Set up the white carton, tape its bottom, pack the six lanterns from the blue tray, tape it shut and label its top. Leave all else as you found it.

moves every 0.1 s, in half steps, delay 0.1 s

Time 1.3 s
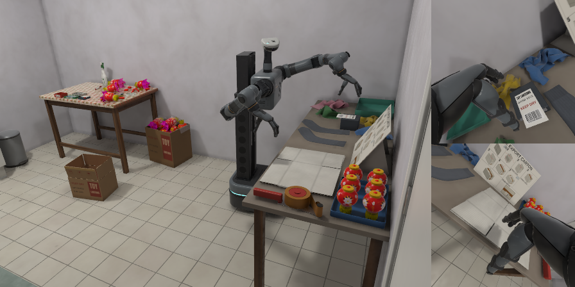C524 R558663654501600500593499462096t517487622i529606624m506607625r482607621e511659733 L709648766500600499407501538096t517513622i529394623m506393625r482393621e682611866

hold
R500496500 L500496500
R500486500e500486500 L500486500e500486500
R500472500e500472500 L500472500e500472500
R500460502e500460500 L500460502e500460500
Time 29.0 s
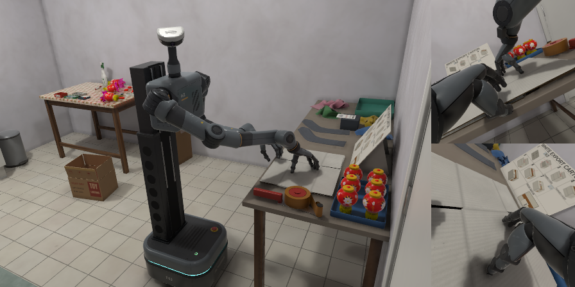C524 R601698613506600496595496531096t517486621i529606623m506606625r482607621e491637582 L568695643532583455423550539043t517483623i526423625m506423625r485422621e462668725

hold
Rt501505501
L516504496503500508500
Rt502505501 L525506491508500515500
Rt502505501 L535506487508500513500
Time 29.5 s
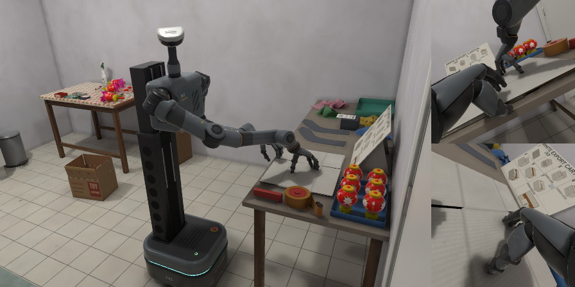C524 R600698612505600495595497531096t517488622i529606623m506608624r482607621e491636582 L569695642529585456421547540043t517483623i526423625m506423625r485422621e466669725

R500532498499500508500 L534506485503500508500
R500532498 L525504491
hold
hold
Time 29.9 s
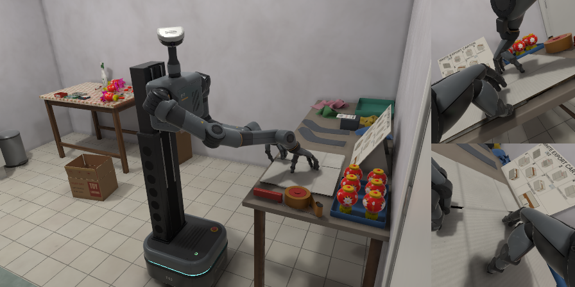C524 R600698612505600495595497532096t517488622i529606623m506608624r482607621e491636582 L573696640525587458419543541044t517484623i526423625m506423625r485422621e472670724

hold
L508506499
Rm500505501
L508508499t499499500
L510510499
L512510498
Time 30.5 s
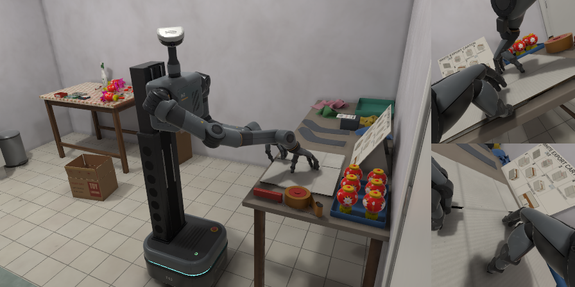C524 R600698612505600495595497532096t517488622i529606623m506608625r482607621e491636582 L573696640525587458419543541044t517484624i526423625m506423625r485422621e472670724

Rt501504501
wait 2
Lt500497500
L508506499500500498500
L508504499497500490500
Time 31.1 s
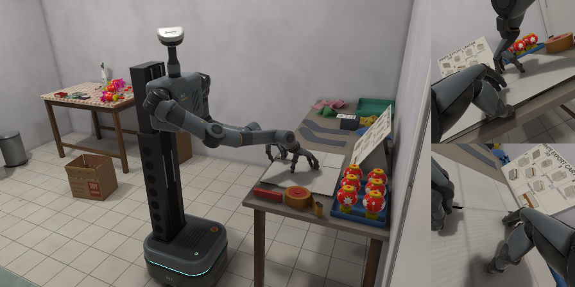C524 R600698613505600495595496531096t517488622i529606623m506607625r482607621e491636582 L573696640526587458420543541045t517485624i526423625m506423625r485422621e472670724

L506502499492500483500t499497500
Rm500505499 L504502501486500474500t499496500
L504500501482500468500
Rt501504501 L504500501481500466500t499494500
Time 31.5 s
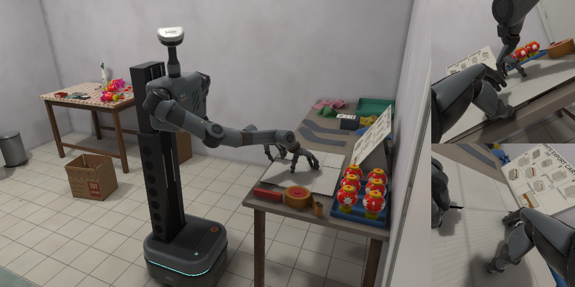C524 R600698613505600495595497531096t517489622i529606623m506608624r482607621e492636583 L573694640540577451429560536047t517487624i526423625m506423625r485423621e464670722

Rm500504500 L504498501481500464500
L504498501481500464500t500492499
Rm500503501 L504496499481500466500t500490499
Rm500502501 L506498497484498470500
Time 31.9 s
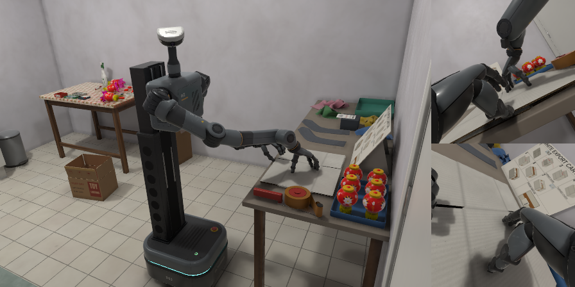C524 R601698612504600495595498531096t517489622i529606623m506609624r482607621e492636583 L572692641555561443444578529047t517487624i526423625m506423625r485423621e459670719

L510498497489498475500t500489499
R498532500m500501501 L511500494492500487500t500488499
Rm500500501 L513500494t500487499
Rm500499501 Lt500486499
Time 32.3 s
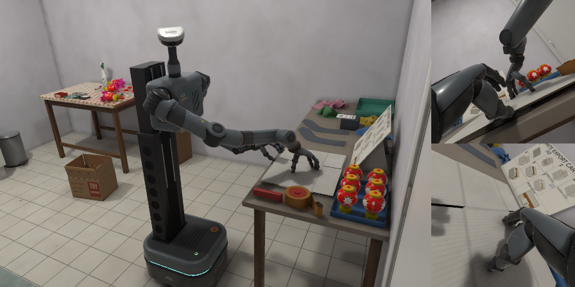C524 R601698612504600495595498531096t517491622i529606623m506610624r482607621e492635583 L572691641563550440454586523048t516488624i526423625m506423625r485423621e457670716

Rm500498501 Lt501485499
L513502492499500496500
Rm500497501 L513502492t501484498
L509502495500500500500
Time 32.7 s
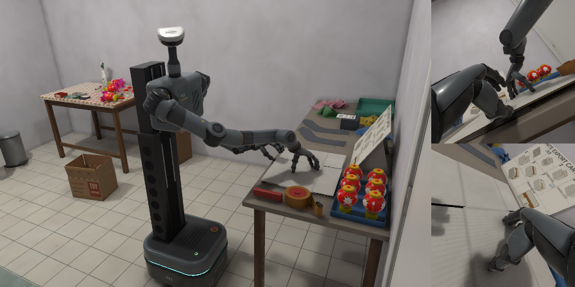C524 R601698612504600495595498531096t517491622i529606623m506610624r482607621e492635583 L572691641563550440454586523046t516486624i526423625m506423625r485423621e457670716

Rt502502501m500496502 L504504497501500506500t501484498
Rm500495502 L496504501506500511500
Rm500495502 L488506504509502519500
Rt502502500m500495502 L487508506511502525500t502494499
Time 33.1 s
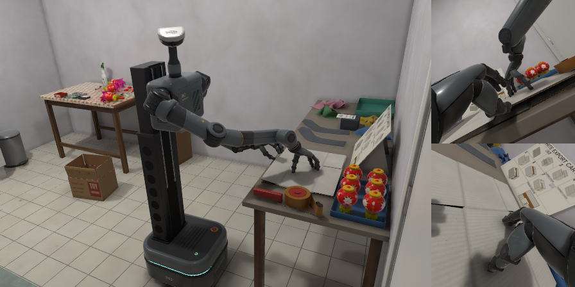C524 R601698612504600495595497531096t517490622i529606623m506609624r482607621e492635583 L570692642558558442447580527033t517473622i526423625m506423625r485423621e455669719

Rt502502500m500495502 L491510507514500528500t500505501
Rm500494502 L500512502516500530500t500511502
Rm500493502 L506514497516500530500t499511501
L510514497514500528500
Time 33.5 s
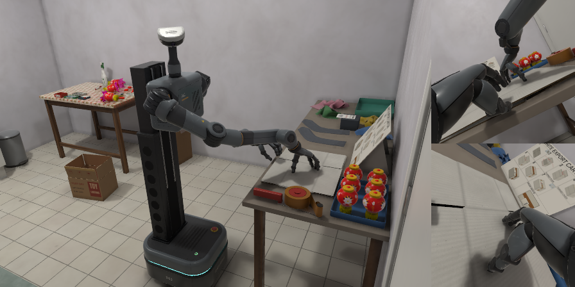C524 R601698612504600495595498531096t517490622i529606623m506610624r482607621e492635583 L568694643546572448433566534039t517479624i526423625m506423625r485423621e455668722

Rm500492502 L510512497511500525500t500503500
L508510499509500519500
Rm500492502 L508508499508500513500
Rm500491502
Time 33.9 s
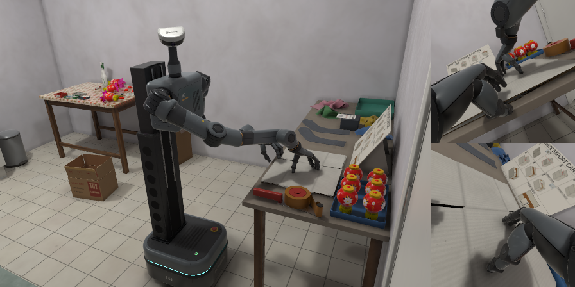C524 R601698612504600495595498531096t517489622i529606623m506609624r482607621e492635583 L568697643532583455423551539044t517484624i526423625m506423625r485423621e462668725

Rm500491503
hold
Rm500490503
hold
Rm500489502
L504502499
L502500500
Rm500489503
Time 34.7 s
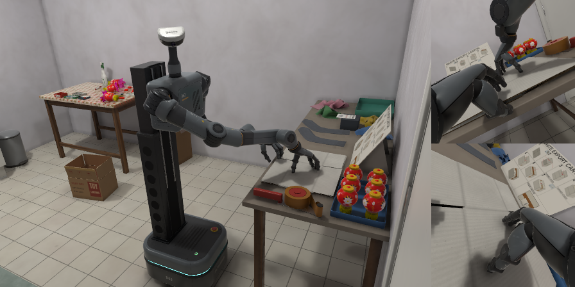C524 R601698612505600495595497531096t517489622i529606623m506609624r482607621e492635583 L568696643532583455423550539044t517484624i526423625m506423625r485423621e463668725

Rm500488503
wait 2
L504504499
Rm500487502 L508504497501500504500
Rt501503500 L517506492506500511500
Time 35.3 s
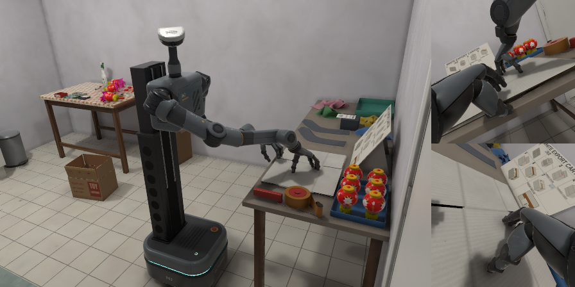C524 R601698612505600495595497531096t517489622i529606623m506609624r482607621e492635583 L568696643531584455423550539044t517484624i526423625m506423625r485423621e463668726

L527506488508500515500
Rt501503501m500486503 L531504488
Rt501503501 L529502488503500506500
hold
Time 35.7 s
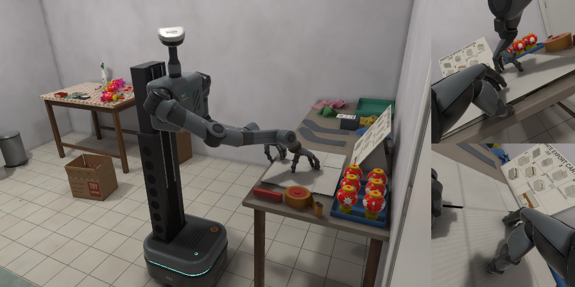C524 R602698612505600495595497531096t517488621i529606623m506608624r482607621e492636583 L573697640525587459419543541044t517484624i526423625m506423625r485423621e471669724

L508504497
Rm500486502
L504502499
hold
hold
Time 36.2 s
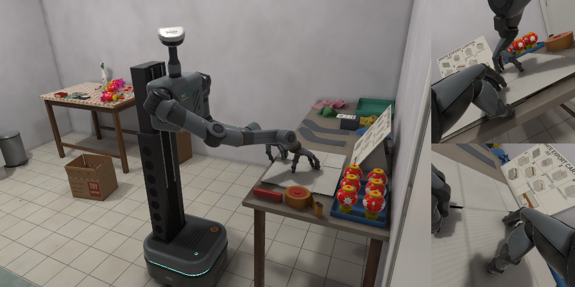C524 R602698612505600495595497531096t517488621i529606623m506608624r482607621e492635583 L574697640525588459419542541044t517484624i526423625m506423625r485423621e472670724

L502502500
hold
Rm500485503
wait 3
L508504497
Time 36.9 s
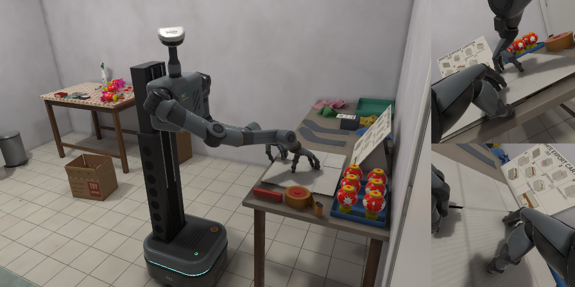C524 R602698612505600495595497531096t517488621i529606623m506608624r482607621e492636583 L573697640525588459419542541044t517484624i526423625m506423625r485423621e472669724

Rm500484503 L512504496
L512502496
hold
Rm500484502
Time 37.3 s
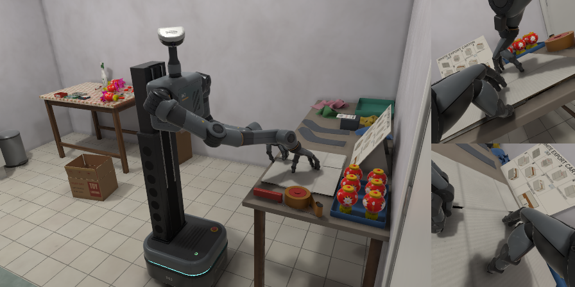C524 R602698612505600495595497531096t517488621i529606623m506608624r482607621e492636583 L574696640525588459419542541046t517485624i526423625m506423625r485423621e473670724

hold
Rm500483502 Lt500497500
hold
L502502500495500493500t500496500
L500500500492500485500
L500498502489500477500
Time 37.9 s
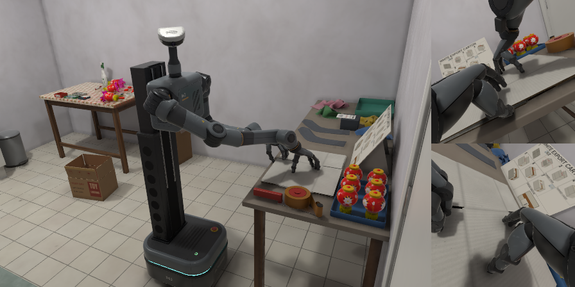C524 R602698613505600495595497531096t517488621i529606623m506607624r482607621e492636583 L574696640529585456422548540046t517485624i526423625m506423625r485423621e470670723

L498496502484500470500t500495499
L498496502481500466500
L498496500483500464500t499494499
L498496500483500464500t499493500
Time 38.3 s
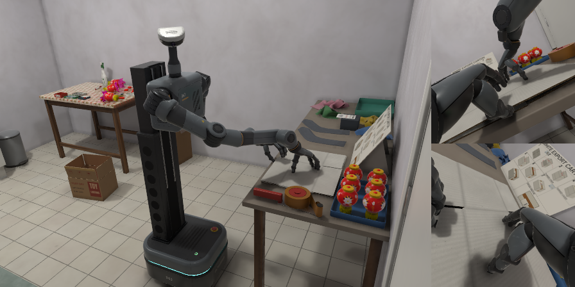C524 R602698613505600495595497531096t517488621i529606623m506607624r482607621e492635583 L573694640548570447435569533047t517487623i526423625m506423625r485423621e461670720

L500494502481500466500
L504494499482500470500t500491500
L506496497486500474500t500489499
L510496497491500481500t500487499
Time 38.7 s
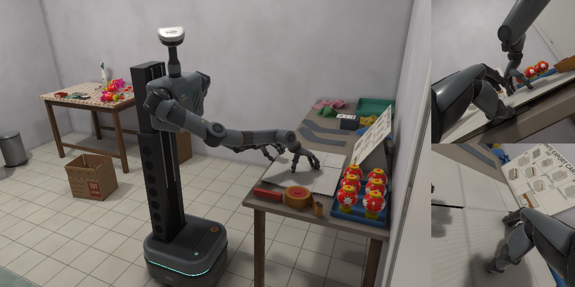C524 R601698613505600495595497531096t517489621i529606623m506607624r482607621e492635583 L572692641561552440452584524049t517489624i526423625m506423625r485423621e457670716

L511498494t499486499
Lt499485499
L513502492498500498500t499484498
Rm500484503
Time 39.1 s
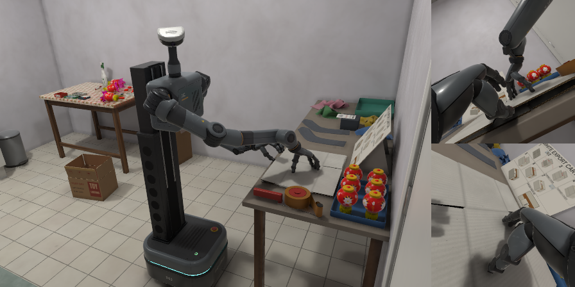C524 R601698613505600495595497531096t517489622i529606623m506607624r482607621e492635583 L572691641563549440455586523048t517488624i526423625m506423625r485423621e457670716

Lt500484498
L511502494500500500500t500485498
L505502495501500504500t500485499
Rm500485502 L498502498503500510500
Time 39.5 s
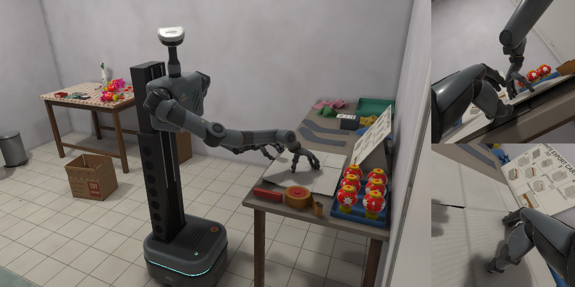C524 R602698613505600495595497531096t517489622i529606623m506606625r482607621e492636583 L571691641562551440453585524041t517481623i526423625m506423625r485423621e456670716

L488500504508500517500
Rt502503501m500486502 L485502508511500523500t500494499
L485506508514500528500t500503500
Rt502503501 L494510503514500528500t500510501
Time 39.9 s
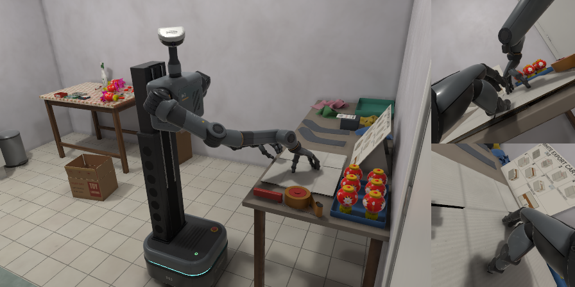C524 R602698613505600495595496532096t517489621i529606623m506606625r482607621e492636583 L568692643553564444440575530032t517472622i526423625m506423625r485423621e454668721

Rm500487502 L504512499516500530500t500511501
L508512497516500528500
Rm500488502 L508512497514500526500
L508510497511500523500
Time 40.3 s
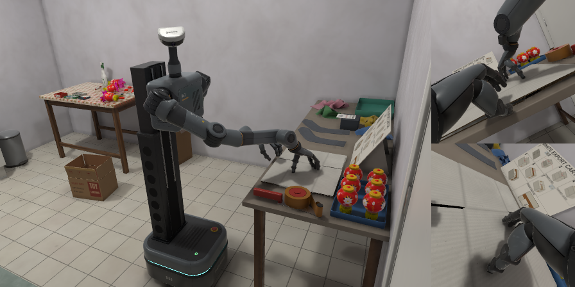C524 R602698613505600495595496532096t517489622i529606623m506606625r482607621e492636583 L567695643538579452427557537043t516483623i526423625m506423625r485423621e459668724

L508508497508500515500
Rm500489502 L508506499505500509500
hold
L504502499
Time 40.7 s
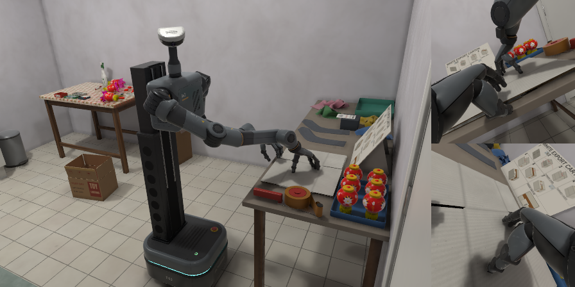C524 R602698613505600495595497532096t517489622i529606623m506606625r482607621e492636583 L568695643532584456423550539043t516483623i526423625m506423625r485423621e463668726

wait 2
Rm500490503
hold
L506504497
hold
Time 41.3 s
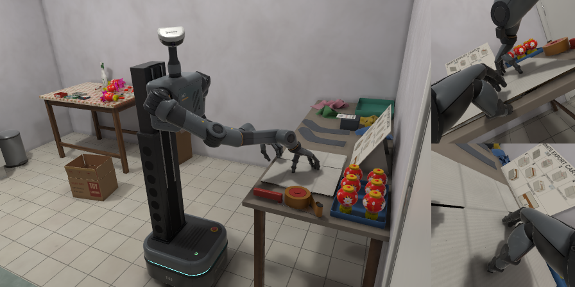C524 R601698613505600495595497532096t517490622i529606623m506606625r482607621e492636583 L568695643532584456423550539043t516483623i526423625m506423625r485423621e463668726

Rt503502500m500490502
hold
Rm500491502
hold
L506504499
L514504496503500508500e526500511
L523506491506500513500e546502510
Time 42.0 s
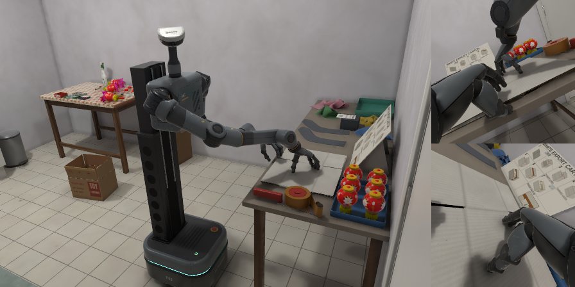C524 R601698613505600495595497532096t517489621i529606623m506607625r482607621e492636583 L568696642531584456422550539043t516483623i526423625m506423625r485423621e465668726

L531506488506500513500e548504499
Rm500491502 L532504485
L523502489
hold
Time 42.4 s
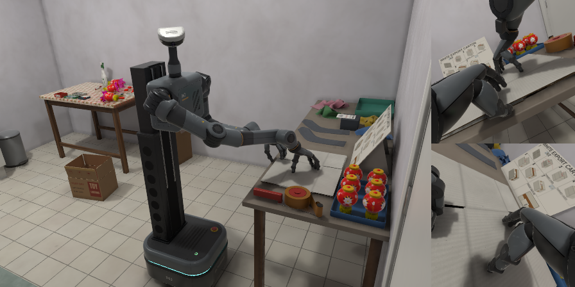C524 R601698613505600495595497532096t517489621i529606623m506606625r482607621e492636583 L573696640526587458419543540043t516483623i526423625m506423625r485423621e473669725

hold
Rm500492501
Rt502502501
hold
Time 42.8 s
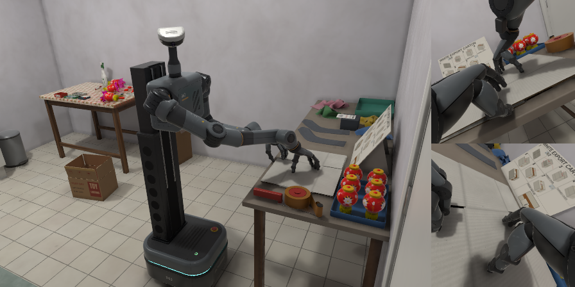C524 R601698613505600495595497532096t517489621i529606623m506607624r482607621e492635583 L573696640526587458419543540043t516483623i526423625m506423625r485423621e473669725

Rm500492502 L508504499
L512504496
hold
L508502497
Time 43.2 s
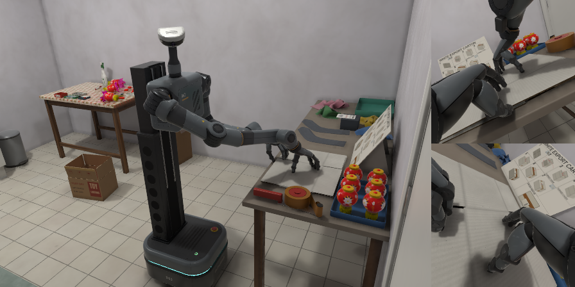C524 R601698613505600495595497532096t517489622i529606623m506607624r482607621e492635583 L574696639526587458419543540045t516484623i526423625m506423625r485423621e474669725

hold
Rm500493503
Lt501498500
hold
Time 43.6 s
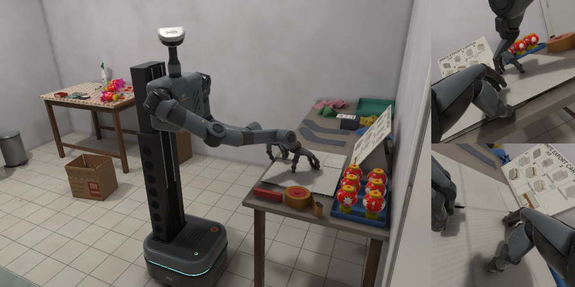C524 R601698613505600495595497532096t517490622i529606623m506607625r482607621e492636583 L574696639526587458419543540045t516485623i526423625m506423625r485423621e474669725

L504504499497500496500t501497500
L502502500494500489500
L502498500489500479500
L502496500484500470500t501497500
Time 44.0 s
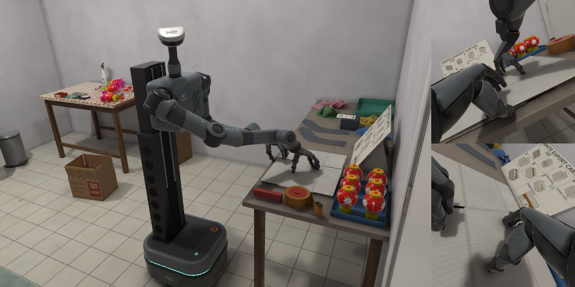C524 R601698613505600495595497532096t517490622i529606623m506607625r482607621e492636583 L574695639533583455423551539045t517485624i526423625m506423625r485423621e470670724

L500498500483500466500t500496500
Rm500493502 L500498500483500466500
L500498502481500466500
L502498502481500466500t500494500
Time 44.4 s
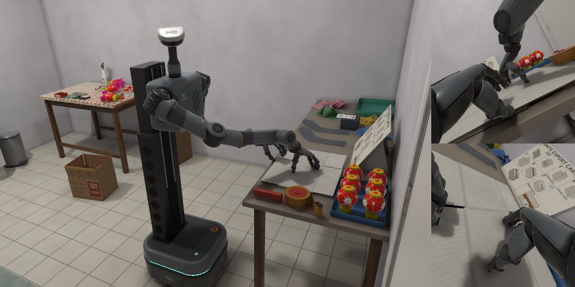C524 R601698613505600495595497532096t517490622i529606623m506607625r482607621e492636583 L573693640551566445439573531048t517488624i526423625m506423625r485423621e460670719

L504496499484500468500t500492500
L506496497486500472500t499490500
Rt503501500 L510498497489500479500t499487499
L513500494t499485499
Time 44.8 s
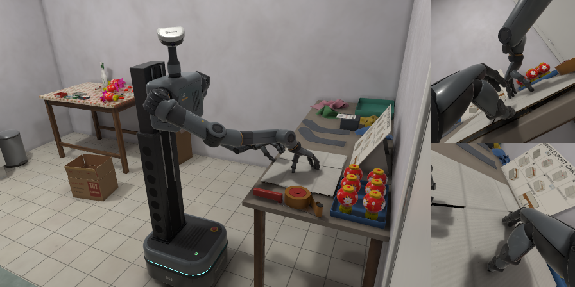C524 R601698613505600495595497531096t517491622i529606623m506607625r482607621e492636583 L572691641562550440454585524051t518491624i526423625m506423625r485423621e457671715

Lt499483498
Rm500492501 Lt499482498
Lt499481498
Lt499481498
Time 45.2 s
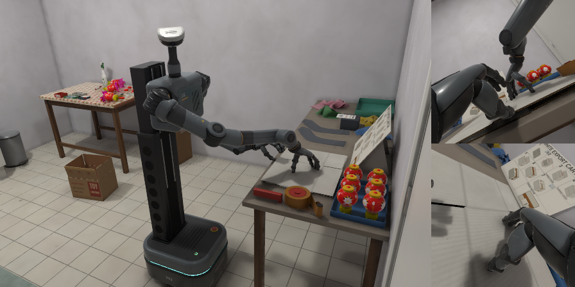C524 R601698612504600495595497531096t518491622i529606623m506608624r482607621e492635583 L572691641562550440454586523049t517488624i526423625m506423625r485423621e457671715

L511502494498500498500
L506500497500500502500t500481497
Rm500491502 L498500500503500508500t500482497
L488500504508500515500
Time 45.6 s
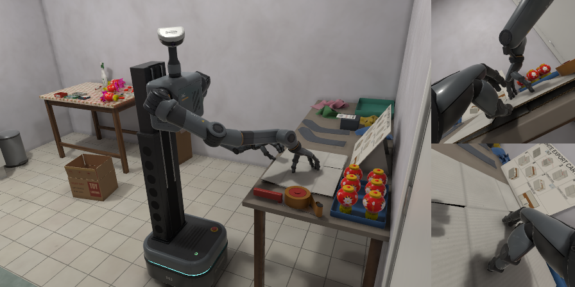C524 R602698612504600495595498531096t518490622i529606623m506608624r482607621e492635583 L571691641561553441451584525038t516477623i526423625m506423625r485423621e456670716

Rm500491503 L483502508511500521500t501491499
L483504510514500526500t501502501
L493508505514500528500t501512502
Rt502501500 L502512500514500530500t500513502
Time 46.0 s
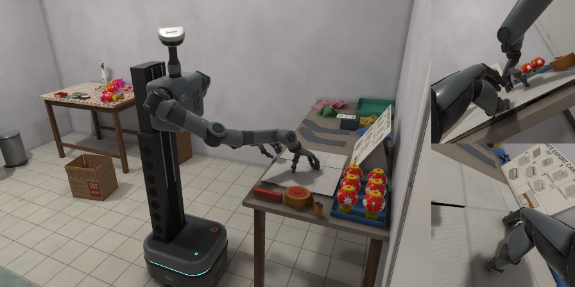C524 R601698612504600495595497531096t518491622i529606623m506608624r482607621e492635583 L567692643550568446437571532034t517474623i526423625m506423625r485423621e454668722

L508514497514500530500t500509501
Rt501501500m500490502 L510514497514500526500
L510510499511500523500t500502500
L508508499508500515500
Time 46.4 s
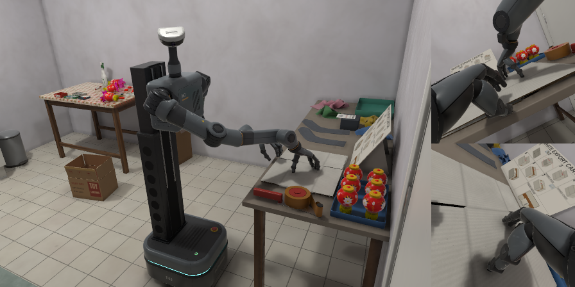C524 R602698612504600495595497531096t518490621i529606623m506608624r482607621e492635583 L568694643535581453425554537043t517483624i526423625m506423625r485423621e461668726

L506506497505502509500
hold
hold
hold
